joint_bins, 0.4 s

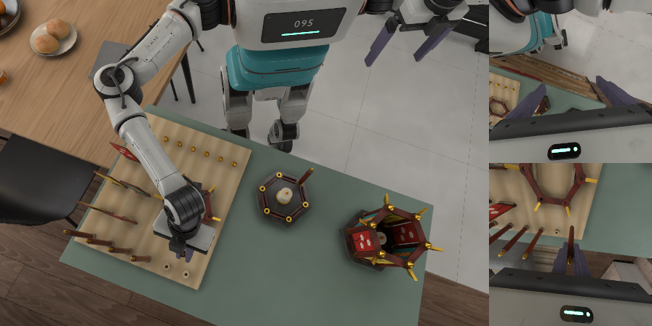R joints 93 45 -93 72 -105 79 -122, 637 -373 987, 31 -17 -94, 49 87 1, 15. L joints 124 61 -73 129 136 -112 81, 241 236 1183, 0 0 -100, 0 100 0, 128. Torso joints 390. Base. Camera 674 -260 1772, -32 10 -94, 16 99 5

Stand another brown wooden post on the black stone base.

131 109 129 162 123 146 177 0 128 128 128 128 128 128 128 255 128 128 128 128
